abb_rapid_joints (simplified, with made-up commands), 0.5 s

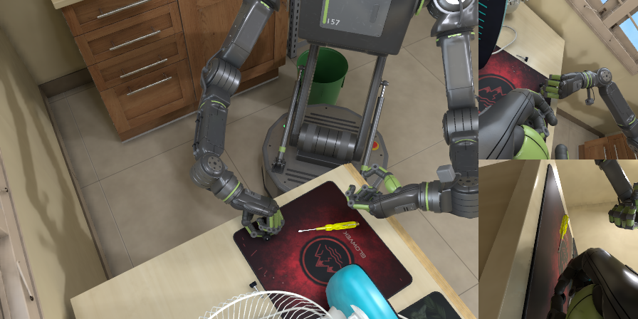R joints 56 17 -38 50 95 -66 -120, 655 -71 18, 59 36 -72, -39 91 15, 0, tips 18 37 107, 19 53 108, 6 44 69, -10 41 61, -21 40 55. L joints 50 20 -14 70 92 -93 34, 529 92 167, -57 -78 -24, -81 49 33, 16, tips 17 -25 106, 17 -68 108, 6 -43 74, -10 -41 66, -21 -39 59. Torso joints 296. Camera 1059 27 996, -51 -20 -84, -30 95 -4
T_ROB_R: MoveAbsJ [56.1,17.0,-38.2,50.1,95.0,-65.6,-120.0], v10, fine, tool0;
T_ROB_R: g_MoveTo 0.0;
T_ROB_R: Set_thumb [18.1,36.6,106.6];
T_ROB_R: Set_index [19.3,52.7,107.8];
T_ROB_R: Set_middle [6.4,44.2,68.6];
T_ROB_R: Set_ring [-9.9,41.1,61.1];
T_ROB_R: Set_little [-21.5,39.6,55.5];
T_ROB_L: MoveAbsJ [49.8,20.0,-14.5,70.1,92.4,-92.9,34.1], v10, fine, tool0;
T_ROB_L: g_MoveTo 15.7;
T_ROB_L: Set_thumb [16.6,-25.3,106.4];
T_ROB_L: Set_index [17.0,-68.5,108.0];
T_ROB_L: Set_middle [6.2,-43.4,74.3];
T_ROB_L: Set_ring [-9.7,-40.7,65.7];
T_ROB_L: Set_little [-21.1,-39.3,59.4];
Set_torso [296.4];

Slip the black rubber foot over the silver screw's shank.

T_ROB_R: MoveAbsJ [55.8,16.5,-38.0,48.7,95.1,-65.5,-121.5], v20, fine, tool0;
T_ROB_R: Set_thumb [17.8,38.5,106.1];
T_ROB_R: Set_index [20.0,50.5,106.1];
T_ROB_R: Set_middle [6.3,43.7,68.9];
T_ROB_R: Set_ring [-9.9,40.8,61.7];
T_ROB_R: Set_little [-21.0,39.5,56.2];
T_ROB_L: MoveAbsJ [49.9,20.6,-14.1,70.6,93.0,-93.6,34.6], v20, fine, tool0;
T_ROB_L: g_MoveTo 16.3;
T_ROB_L: Set_thumb [16.6,-25.2,106.4];
T_ROB_L: Set_index [17.7,-68.6,108.1];
T_ROB_L: Set_middle [6.1,-43.5,74.4];
T_ROB_L: Set_ring [-9.7,-40.8,65.8];
T_ROB_L: Set_little [-21.7,-39.1,59.5];
